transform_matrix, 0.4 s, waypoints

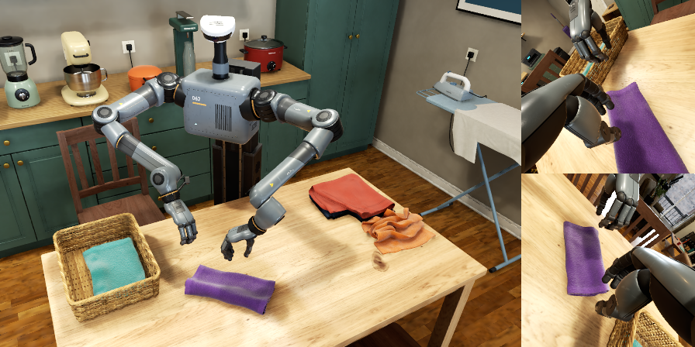R 511 80 917, 1 0 -100, 50 87 0, 32, tips 16 22 124, 26 71 125, 6 72 124, -15 71 121. L 522 287 920, 1 0 -100, -24 97 0, 33, tips 17 -22 124, 26 -71 125, 6 -72 124, -15 -72 121. Base. Camera 1531 722 1915, -80 -29 -53, -36 93 3
right matrix: -0.868 0.496 0.007 0.511 0.496 0.868 -0.004 0.080 -0.008 0.000 -1.000 0.917; gripper: 0.032; thumb: 0.016 0.022 0.124; index: 0.026 0.071 0.125; middle: 0.006 0.072 0.124; ring: -0.015 0.071 0.121
left matrix: -0.970 -0.245 0.008 0.522 -0.245 0.970 0.002 0.287 -0.008 0.000 -1.000 0.920; gripper: 0.033; thumb: 0.017 -0.022 0.124; index: 0.026 -0.071 0.125; middle: 0.006 -0.072 0.124; ring: -0.015 -0.072 0.121
base: 0.000 0.000 0.000

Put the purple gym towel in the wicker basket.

right matrix: -0.998 0.061 0.009 0.501 0.061 0.998 -0.002 0.141 -0.009 -0.002 -1.000 0.843
left matrix: -0.994 -0.111 0.009 0.478 -0.111 0.994 0.004 0.358 -0.009 0.003 -1.000 0.842; middle: 0.006 -0.071 0.124
